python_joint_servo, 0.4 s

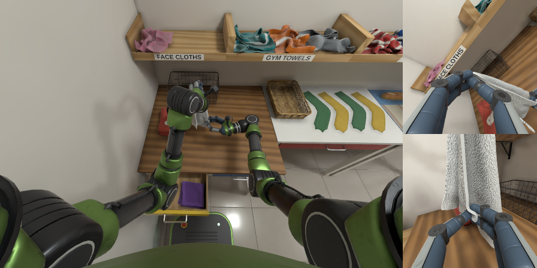R joints 5 22 62 82 -109 -4, 621 -36 953, 42 90 -12, 91 -42 0, 0, tips 0 -4 146, 12 8 147, -12 8 148. L joints -26 20 126 5 -102 48, 628 8 1196, 96 -2 -27, -23 -56 -80, 0, tips 0 3 145, 12 -3 147, -12 -5 147. Torso joints 647. Base. Head 0 57. Camera 104 -1 1639, 54 0 -84, 0 -100 0
right.servo_j([0.089, 0.378, 1.090, 1.435, -1.910, -0.064])
right.gripper.move(0.000)
right.move_thumb(0.000, -0.004, 0.146)
right.move_index(0.012, 0.008, 0.147)
right.move_middle(-0.012, 0.008, 0.148)
left.servo_j([-0.453, 0.348, 2.206, 0.080, -1.784, 0.829])
left.gripper.move(0.000)
left.move_thumb(0.000, 0.003, 0.145)
left.move_index(0.012, -0.003, 0.147)
left.move_middle(-0.012, -0.005, 0.147)
torso.move(0.647)
base.move(0.000, 0.000, 0.000)
head.move(0.000, 0.999)

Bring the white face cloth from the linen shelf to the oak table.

right.servo_j([0.099, 0.360, 1.130, 1.425, -1.905, -0.064])
right.move_thumb(0.000, 0.028, 0.124)
right.move_index(0.012, -0.017, 0.133)
right.move_middle(-0.012, -0.019, 0.133)
left.servo_j([-0.451, 0.347, 2.210, 0.081, -1.789, 0.822])
left.move_thumb(0.000, -0.027, 0.125)
left.move_index(0.012, 0.022, 0.132)
left.move_middle(-0.012, 0.020, 0.133)
head.move(0.000, 0.998)
